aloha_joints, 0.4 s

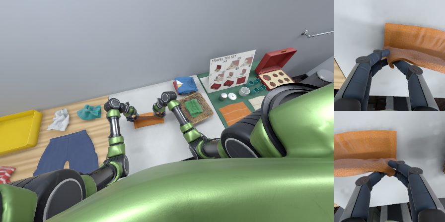R joints -13 1 99 38 -89 115, 448 -63 864, -8 0 -100, -12 -99 1, 0, tips 0 -6 145, 12 5 146, -12 7 147. L joints -1 5 94 41 -99 99, 477 139 859, -8 0 -100, -1 -100 0, 0, tips 0 6 146, 12 -7 147, -12 -5 146. Torso joints 697. Base. Camera 93 -16 1682, 42 -12 -90, -27 -96 0
[-0.026, 0.085, 1.635, 0.713, -1.734, 1.727, 0.00, 0.000, 0.006, 0.146, 0.012, -0.007, 0.147, -0.012, -0.005, 0.146, -0.230, 0.013, 1.736, 0.663, -1.550, 2.001, 0.00, 0.000, -0.006, 0.145, 0.012, 0.005, 0.146, -0.012, 0.007, 0.147, 0.697, 0.000, 0.000, 0.000]

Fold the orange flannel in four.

[-0.027, -0.086, 1.885, 0.705, -1.720, 1.671, 0.00, 0.000, -0.024, 0.127, 0.012, 0.018, 0.134, -0.012, 0.016, 0.134, -0.300, -0.194, 1.991, 0.605, -1.419, 2.016, 0.00, 0.000, 0.022, 0.127, 0.012, -0.016, 0.134, -0.012, -0.016, 0.135, 0.697, 0.000, 0.000, 0.000]
